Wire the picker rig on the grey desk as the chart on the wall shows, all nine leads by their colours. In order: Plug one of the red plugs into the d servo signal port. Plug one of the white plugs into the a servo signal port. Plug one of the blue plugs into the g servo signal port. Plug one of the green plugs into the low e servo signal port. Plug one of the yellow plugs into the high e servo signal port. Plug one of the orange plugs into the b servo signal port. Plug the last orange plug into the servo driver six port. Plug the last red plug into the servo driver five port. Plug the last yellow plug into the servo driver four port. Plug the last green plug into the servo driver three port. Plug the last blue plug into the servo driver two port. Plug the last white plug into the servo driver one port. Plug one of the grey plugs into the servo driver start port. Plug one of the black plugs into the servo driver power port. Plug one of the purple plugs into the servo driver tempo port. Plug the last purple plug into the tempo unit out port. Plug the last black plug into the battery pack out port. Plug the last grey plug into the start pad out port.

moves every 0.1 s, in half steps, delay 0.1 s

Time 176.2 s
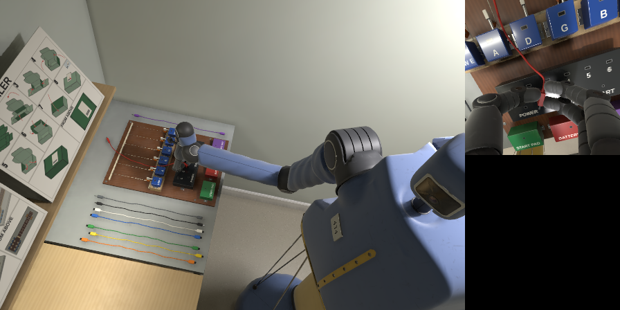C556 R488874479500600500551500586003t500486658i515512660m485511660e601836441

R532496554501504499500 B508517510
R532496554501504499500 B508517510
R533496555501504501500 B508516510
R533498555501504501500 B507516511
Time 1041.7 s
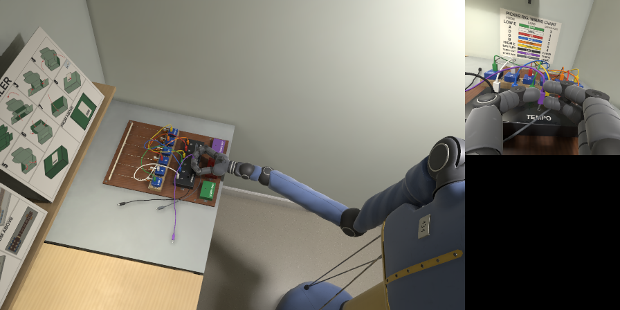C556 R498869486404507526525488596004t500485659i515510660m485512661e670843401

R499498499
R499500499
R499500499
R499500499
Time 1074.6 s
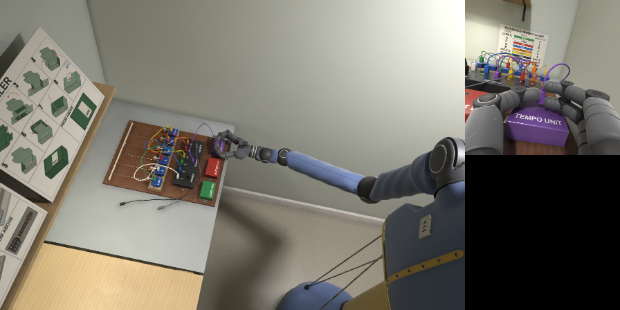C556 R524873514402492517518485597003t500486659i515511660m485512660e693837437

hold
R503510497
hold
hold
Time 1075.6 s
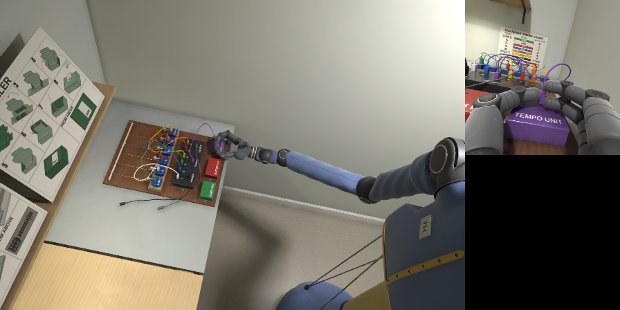C556 R524873514402490517518485597003t500486659i515511660m485511660e692837437

hold
R506510497501500501500
hold
hold
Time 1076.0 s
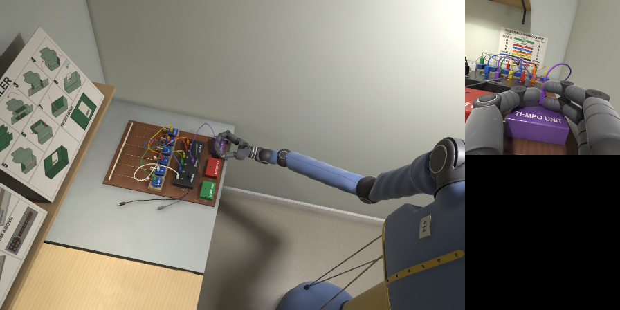C556 R524873514402489517518484597003t500486659i515511660m485512660e692837437

hold
R503506497t500511494i500491495m500490495
R501502499t500510494
R501498499t500509495i500492496m500491496
R500496497i500493496
Rt500506496i500496497m500495497
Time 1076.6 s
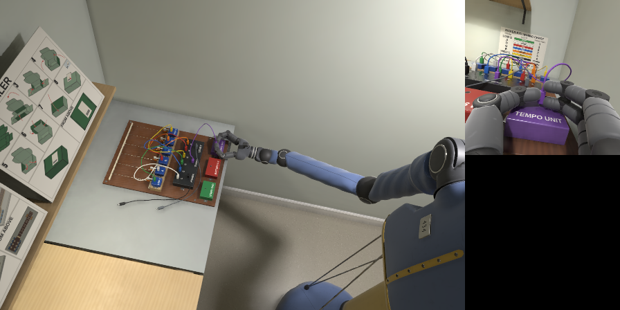C556 R524873514402489517518484597003t500486659i515511660m485512660e692837437

Rt500499499i500502499m500501499
Rt500495500i500507500m500506500
Rt500494501m500506500
Rt500495501i500507501m500506500
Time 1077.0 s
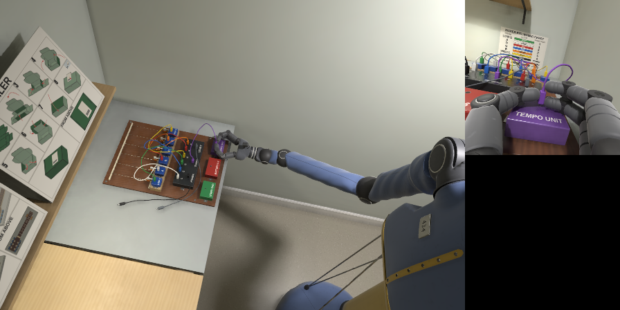C556 R524873514402489517518484597011t500482658i515516660m485516660e692837437

R501496499i500502500m500502499
Rm500501500
R503496497500500497500t500498500m500499500
R501490499491500481500
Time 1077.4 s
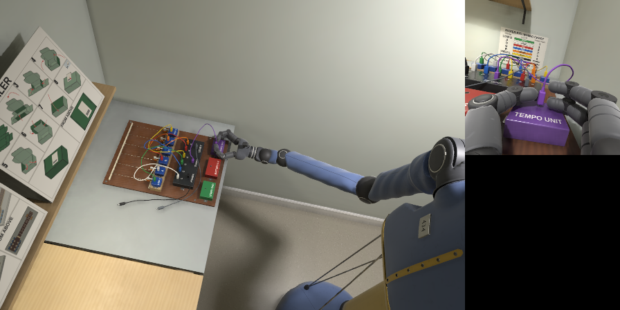C556 R523873514402489517518485597016t500480659i515519660m485519660e692837437

R500484500480500465500
R500484500485500472500t500501500
R501490499t500505500i500496500m500496500
Ri500495500m500495500
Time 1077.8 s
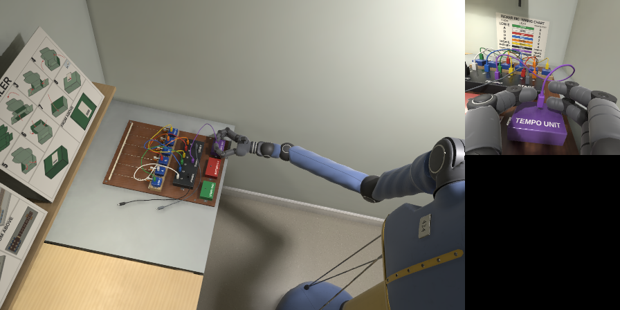C556 R523872514402508517516491598014t500480659i515518660m485517660e697836439

R500496497500500500500t500505500i500495500m500495500
R500496497t500504500i500495500m500495500
Rt500498500i500495500m500499500
Ri500495500
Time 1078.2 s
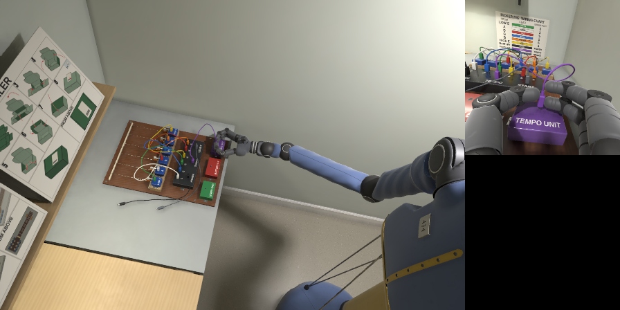C556 R523872514402509517516491598006t500484659i515512660m485513661e697836439

Ri500495500m500501500
Ri500494500
Ri500494500
Rt500502500i500499499m500499500
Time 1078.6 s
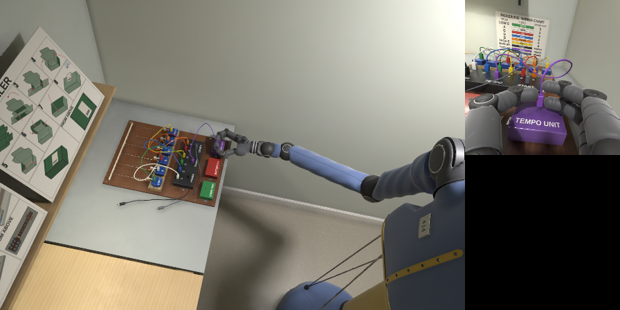C556 R523872514402509517516491598007t500481659i515507661m485514661e697836439

Rt500505498i500498497m500496498
Rt500508496i500496496m500494497
Rt500509496i500493496m500494497
hold
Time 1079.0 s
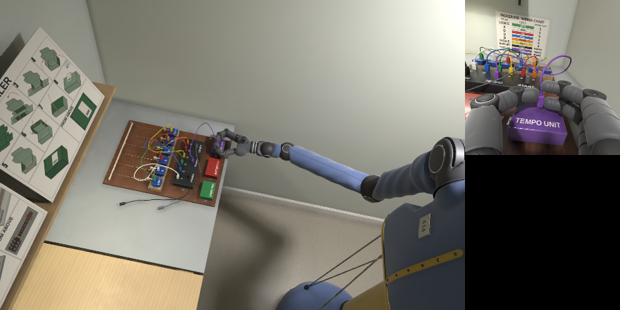C556 R523872514402509517516491598003t500484658i515507660m485512660e697836439

hold
Rm500494497
hold
hold
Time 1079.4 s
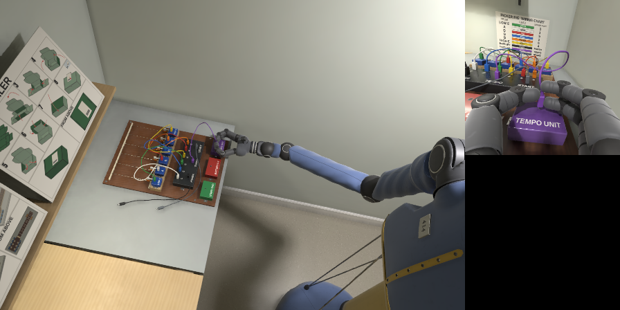C556 R523872514402509517516491598002t500485658i515506660m485512660e697836439

R501498499t500511494i500491495m500491495
R501502499t500513492i500489493m500488494
R501504499t500513492
R503506497i500489494
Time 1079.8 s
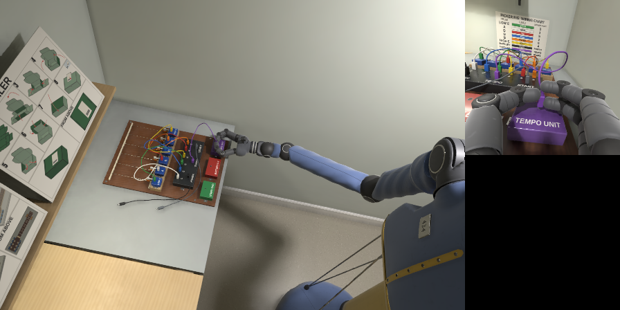C556 R523872514402508517516491598000t500486657i515505659m485512659e696836439

R503508497t500513493
R503512497
R503514497
R503516497
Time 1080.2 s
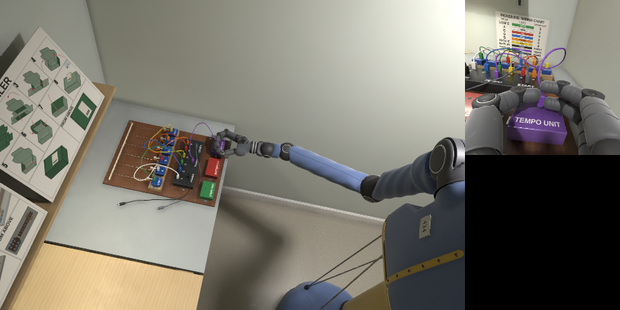C556 R523872514402508517516491598000t500486657i515505659m485512659e696836439

R503516497
R501514499
R503512497
hold
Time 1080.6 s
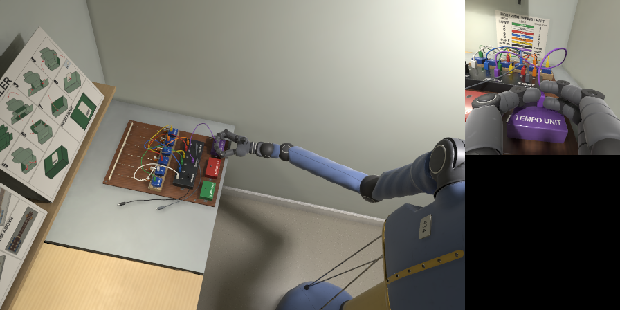C556 R523873514402508517516491598000t500486657i515505659m485512659e696836439

hold
R503504497
R503496497
Rt500509495i500495496m500492496
R503496497t500501499i500505499m500500499
